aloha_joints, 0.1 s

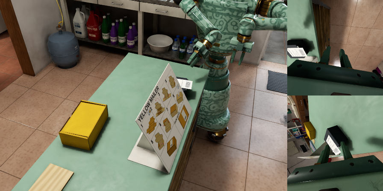R joints 112 -3 -125 97 90 -100 72, 537 -30 135, 70 -31 -65, -59 25 -76, 36. L joints 106 46 -95 110 120 -102 96, 489 205 198, 18 0 -98, 0 100 0, 30. Torso joints 346. Base. Camera 1756 357 950, -66 -38 -65, -50 86 1
[1.854, 0.807, -1.660, 1.913, 2.088, -1.787, 1.668, 0.27, 1.960, -0.045, -2.177, 1.701, 1.575, -1.741, 1.261, 0.33, 0.346, 0.000, 0.000, 0.000]

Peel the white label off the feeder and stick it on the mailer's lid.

[1.849, 0.816, -1.658, 1.911, 2.085, -1.783, 1.656, 0.27, 1.956, -0.055, -2.175, 1.686, 1.580, -1.742, 1.254, 0.33, 0.346, 0.002, 0.012, -0.007]
